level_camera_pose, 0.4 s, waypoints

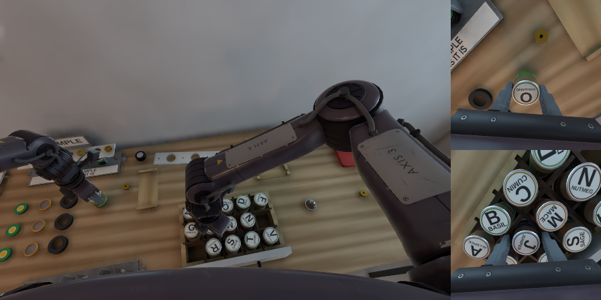R -43 672 181, 0 100 0, 82 0 -57, 55. L -441 682 284, 0 100 0, 82 0 -57, 44. Base. Head 0 55. Camera 747, 0 82 57, 100 0 0
R489668295500600500582500443055 L390671321500600500582500443044 B500500500 E500500

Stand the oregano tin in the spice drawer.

R495657296500600500582500443066 L390657321500600500582500443035 E500499
